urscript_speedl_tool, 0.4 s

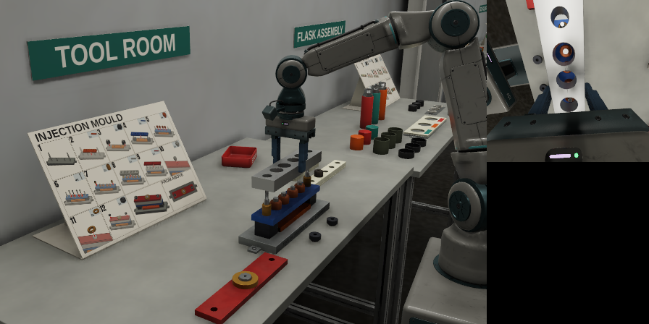R 110 405 1177, 0 100 -1, -85 1 53, 58. Base. Camera 566, 0 32 95, 100 0 0

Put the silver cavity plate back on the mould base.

speedl(in_tool([-0.003, 0.000, 0.013, 0.00, 0.00, 0.00]), a=5)
rq_move(145)
set_base([0.000, 0.000, 0.000])
